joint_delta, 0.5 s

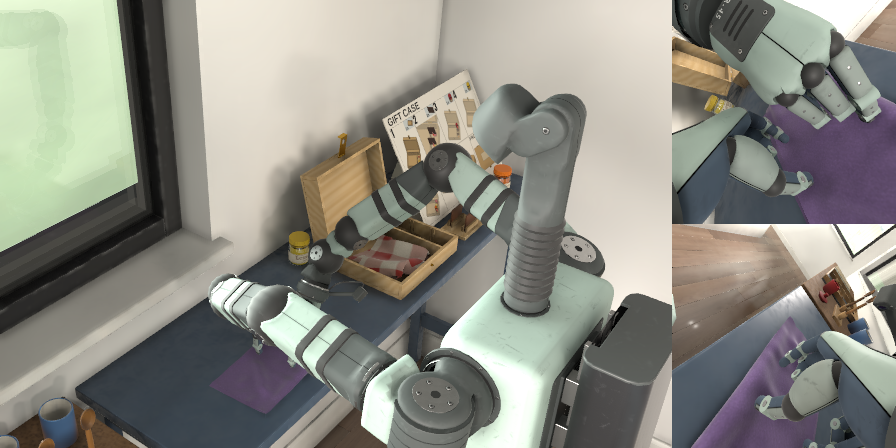R joints 107 21 36 85 3 -32 -101, 506 -67 28, 0 2 -100, -6 100 2, 28, tips 13 11 104, 13 67 105, 6 37 62, -8 34 56. L joints 95 -7 28 45 -13 -42 -70, 586 -60 26, -1 0 -100, -6 100 0, 28, tips 12 -11 105, 13 -67 106, 5 -36 62, -9 -34 55. Torso joints 711. Base. Camera -266 903 1119, 49 -69 -54, -80 -60 2

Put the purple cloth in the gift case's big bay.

R465489493469485497488501t500501500i500499500m500500500r500500500 L462492496460500496492501t500500500i500501500m500500500r500500499 B500500500
